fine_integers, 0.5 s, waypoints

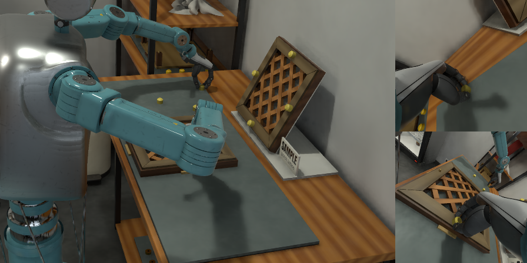R 450 -95 60, 0 0 -100, 18 98 0, 13, tips 14 33 124, 24 61 125, 6 61 124. L 716 424 30, 0 0 -100, -100 0 0, 14, tips 15 -32 124, 24 -62 125, 6 -60 125. Base. Camera -177 -1454 965, 38 79 -48, 92 -39 8
45047,-9502,5964,2836,31256,20,1310,1410,3285,12368,2357,6091,12507,617,6100,12446,71620,42363,2995,22235,-22193,-29,1399,1512,-3183,12394,2399,-6214,12545,571,-5951,12460,0,0,0

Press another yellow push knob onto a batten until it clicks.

45053,-9485,6229,2832,31242,6,1660,1407,3071,12407,2381,6352,12530,622,6215,12468,71388,42130,7501,22145,-22305,-22,47,1609,-4132,12173,2346,-5610,12395,566,-5573,12307,9,-5,-1
